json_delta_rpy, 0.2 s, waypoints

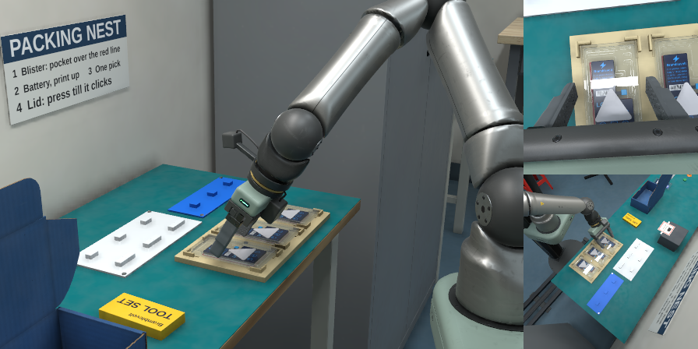R 474 -52 38, 47 -17 -87, -34 -94 0, 80. Camera 319 985 527, 9 -94 -34, -99 -10 1

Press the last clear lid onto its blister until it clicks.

{"arm": {"position": {"x": 0.1, "y": 0.1, "z": 1.5}, "rotation": {"roll": 0.7, "pitch": 0.1, "yaw": 0.1}}}
